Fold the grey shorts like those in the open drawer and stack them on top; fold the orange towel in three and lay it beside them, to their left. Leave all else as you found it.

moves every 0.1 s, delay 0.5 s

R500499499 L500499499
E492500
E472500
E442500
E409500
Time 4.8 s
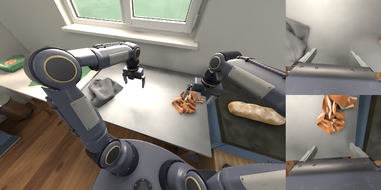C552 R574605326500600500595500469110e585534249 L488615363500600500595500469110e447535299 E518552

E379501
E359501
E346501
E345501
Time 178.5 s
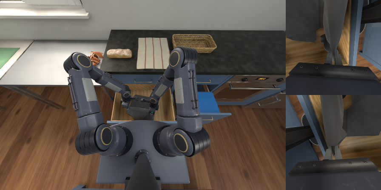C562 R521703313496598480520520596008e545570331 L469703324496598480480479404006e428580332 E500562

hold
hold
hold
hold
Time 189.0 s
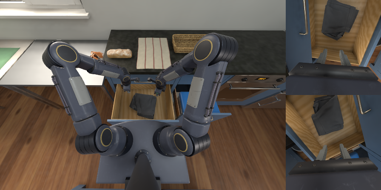C562 R535675349503600509539491591042e560549315 L472675356501600509505509401041e428559319 E500562

R521460497498510501500 L474460492497487500500
R523460498497510501500 L473460492497487499500
R523461498497509501500 L472460494498488499500
R523463499498509501500 L474462495498489500500
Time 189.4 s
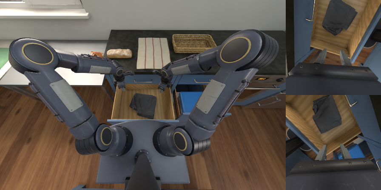C562 R541660348503600506551494586045e570540302 L464660352500600507520507402044e421548305 E500562

R515476498499506501500 L484476496498493500500
L494492498
R500500500
hold
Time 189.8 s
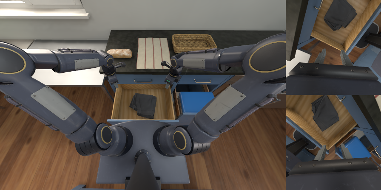C562 R551641347501600502564498576049e577535290 L452641349500600502540502409048e418541291 E500562

R500499499
hold
hold
L500500498
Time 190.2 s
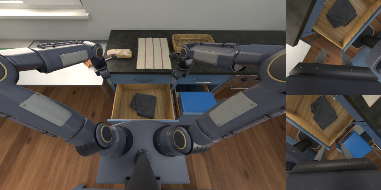C562 R557631347500600500571500571049e579533283 L445630348501600500550500413048e417537283 E500562

hold
hold
hold
B500501500
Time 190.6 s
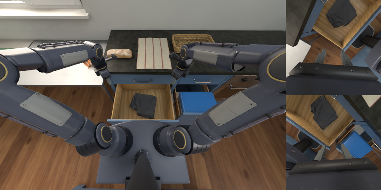C562 R557631347500600500571500571049e579533283 L445631348500600500550500413048e417537283 E500562

B500507500
B500515500
B500524500
B500531500
B501538500
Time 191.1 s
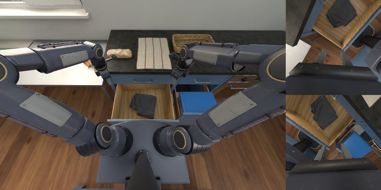C562 R557631347500600500571500571049e579533283 L445631347500600500550500413048e417537282 E500562

B501545500
B501551499
L499500499 B500557499
B500562500
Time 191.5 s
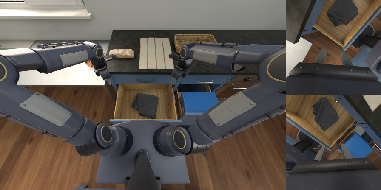C562 R557631347500600500571500571049e580533283 L444631347500600500550500413048e418537282 E500562

B500566500
B501568500
B501570500
B501573500
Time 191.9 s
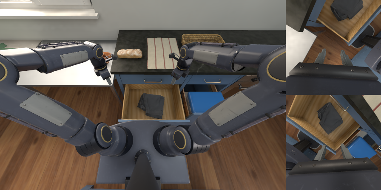C562 R557631347500600500571500571049e582533283 L445631347500600500550500413048e420537282 E500562

B501571500
B501571499
B501571499
B500566500
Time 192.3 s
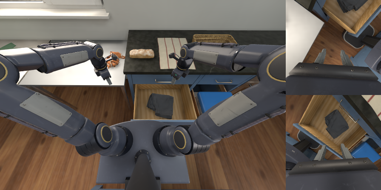C562 R557631347500600500571500571049e583533283 L445631347500600500550500413048e421537283 E500562

B500563500
B501559500
B501556500
B500548500
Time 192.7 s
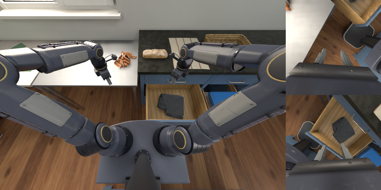C562 R557631347500600500571500571049e578533283 L445631347500600500550500413048e417537283 E500562

B500542500
B500535500
B500527500
B500520500
